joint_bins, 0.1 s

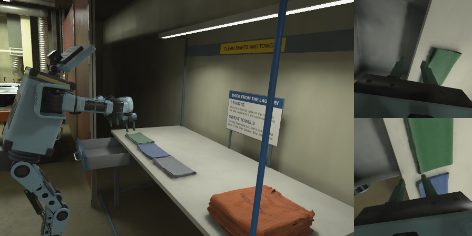R joints 101 5 -88 64 -107 83 -24, 597 -11 924, 17 -1 -99, 98 -12 17, 44. L joints 75 33 -50 94 -126 101 -51, 553 213 921, 17 -1 -99, 98 -10 17, 43. Torso joints 458. Base. Camera -191 -1680 1404, 58 79 -20, 81 -58 6

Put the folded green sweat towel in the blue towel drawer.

128 127 128 125 128 128 127 101 134 123 126 115 127 126 122 99 128 128 128 128
